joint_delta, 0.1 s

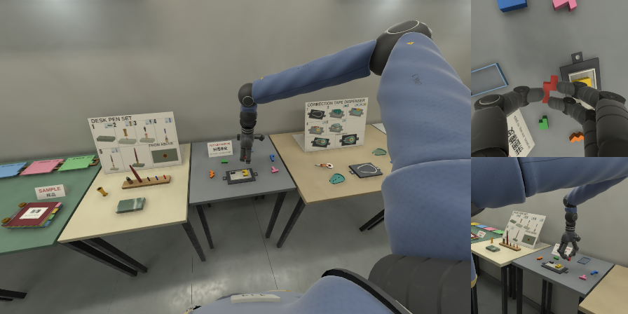R joints 110 36 -123 107 -66 8 -1, 747 -219 842, 1 -1 -100, -93 36 -1, 11, tips 0 -20 159, 15 20 161, -15 8 160. Torso joints 625. Camera 138 -24 1446, 71 -16 -68, -22 -98 0

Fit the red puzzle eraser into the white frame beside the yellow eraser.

R506485495549515490445489t500506497i500494498m500497498 T499
